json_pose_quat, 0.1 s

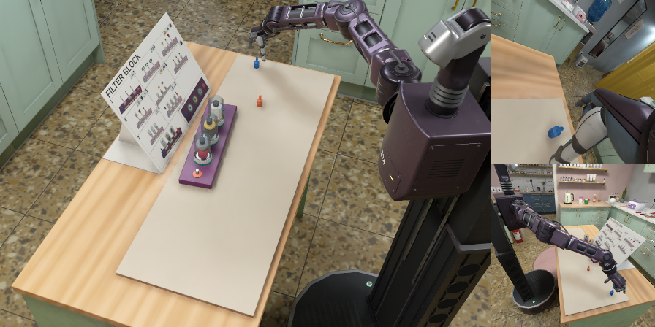R 292 -748 81, 0 1 -100, 31 -95 -1, 60, tips 12 -10 103, 13 89 104, 5 37 65, -8 34 56, -18 33 50. Base. Camera 562 749 1168, -11 -67 -74, -99 13 4
{"arm": {"position": [0.292, -0.748, 0.081], "rotation": [0.004, -0.988, -0.156, -0.002], "gripper": 0.060, "thumb": [0.012, -0.010, 0.103], "index": [0.013, 0.089, 0.104], "middle": [0.005, 0.037, 0.065], "ring": [-0.008, 0.034, 0.056], "little": [-0.018, 0.033, 0.050]}, "base": [0.000, 0.000, 0.000]}

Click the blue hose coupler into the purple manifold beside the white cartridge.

{"arm": {"position": [0.291, -0.748, 0.081], "gripper": 0.059, "thumb": [0.012, -0.006, 0.104], "index": [0.013, 0.086, 0.104], "middle": [0.005, 0.036, 0.063], "ring": [-0.009, 0.035, 0.055]}}
